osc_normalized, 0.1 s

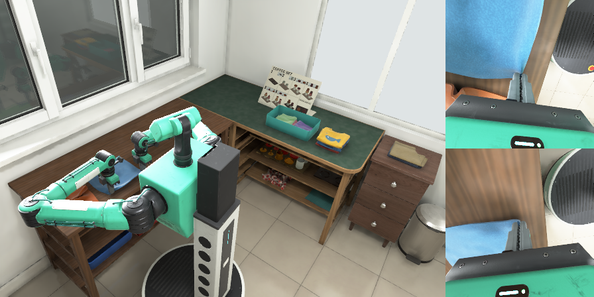R 454 -142 796, 4 0 -100, -99 11 -4, 2. L 473 67 795, 4 -1 -100, -99 11 -4, 2. Base. Camera -586 789 1963, 40 -69 -60, -84 -53 5

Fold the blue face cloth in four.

[0.006, 0.000, 0.013, 0.000, 0.000, 0.000, 1.00, 0.007, 0.000, 0.013, 0.004, 0.007, 0.007, 0.98, 0.000, 0.000, 0.000]
